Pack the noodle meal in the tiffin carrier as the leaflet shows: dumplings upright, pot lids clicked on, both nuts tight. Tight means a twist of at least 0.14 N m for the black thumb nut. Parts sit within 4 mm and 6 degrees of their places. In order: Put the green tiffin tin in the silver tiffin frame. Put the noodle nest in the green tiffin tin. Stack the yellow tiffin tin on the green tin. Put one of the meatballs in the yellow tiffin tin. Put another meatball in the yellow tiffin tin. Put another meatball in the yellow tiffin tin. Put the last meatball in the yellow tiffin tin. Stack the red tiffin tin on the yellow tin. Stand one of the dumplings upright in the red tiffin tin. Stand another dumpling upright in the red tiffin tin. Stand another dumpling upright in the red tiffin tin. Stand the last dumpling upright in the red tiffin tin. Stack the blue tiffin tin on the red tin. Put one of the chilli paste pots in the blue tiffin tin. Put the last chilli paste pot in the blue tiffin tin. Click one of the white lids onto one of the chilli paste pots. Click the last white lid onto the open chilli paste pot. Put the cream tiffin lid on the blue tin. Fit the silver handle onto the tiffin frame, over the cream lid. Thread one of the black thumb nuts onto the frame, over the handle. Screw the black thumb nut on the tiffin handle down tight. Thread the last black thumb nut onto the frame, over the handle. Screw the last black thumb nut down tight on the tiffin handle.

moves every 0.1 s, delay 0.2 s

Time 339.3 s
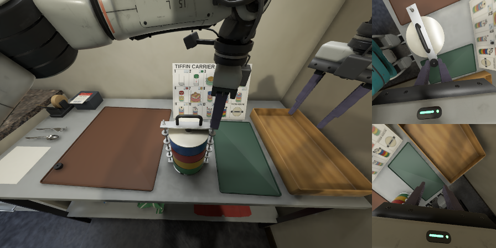C545 R581562317500600500560500420060e623520261 L518568320500600500536500593027e446509298 E500545

L500500500500553500500
L500500500500554500500
L500500500500554500500
L500500500500554500500
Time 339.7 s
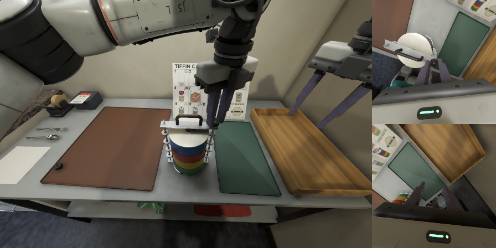C545 R581562317500600500560500420060e623520261 L518568320500600500593500537027e446512299 E500545

L500500500500554500500
L500500500500554500500
L500500500500554500500
L500500500500550500500
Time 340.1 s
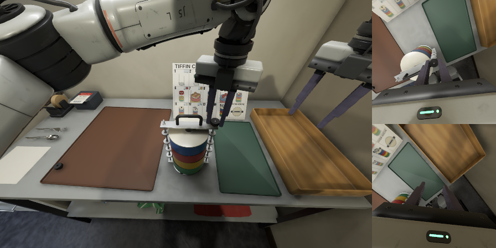C545 R581562317500600500560500420060e623520261 L518568320500600500590500456027e446515300 E500545

L500500500500531500500
hold
L500500500500502500500
hold
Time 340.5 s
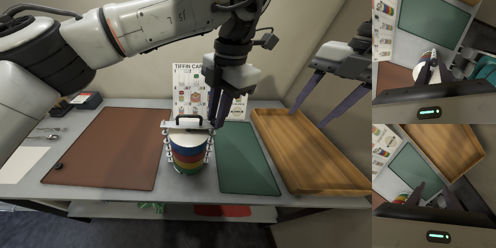C545 R581562317500600500560500420060e623520261 L518568320500600500542500409027e447517301 E500545

hold
L500500500500500500510
L500500500500500500507
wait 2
L500500500500497500500
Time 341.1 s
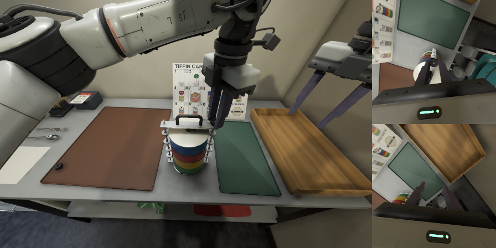C545 R581562317500600500560500420060e623520261 L518568320500600500541500409030e447517301 E500545

L500500500500477500500
L500500500500455500500e499493498
L500500500500447500500
L500500500500446500500
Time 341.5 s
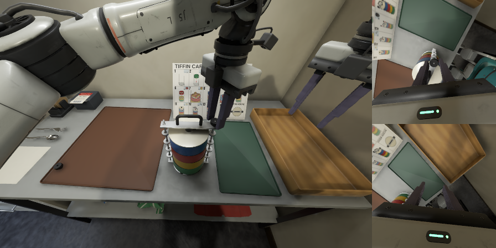C545 R581562317500600500560500420060e623520261 L518568320500600500554500416034e447517301 E500545

L500500500500445499500
L500500500500449499500
L499500500500469500500
L500500500500489500500
